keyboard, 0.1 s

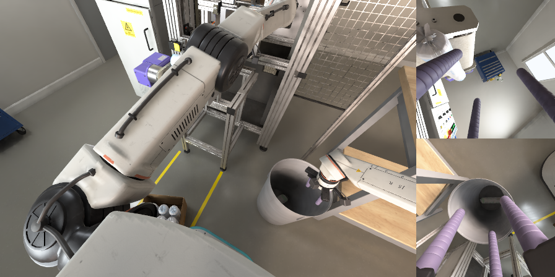R 487 737 245, 23 97 -6, -38 4 -92, 78. L 36 333 643, -82 57 -8, -11 -29 -95, 116. Head 29 53. Camera 1365, 0 80 59, 100 0 0

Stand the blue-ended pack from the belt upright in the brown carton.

L> d4 f2 w4 k1 e4 j3
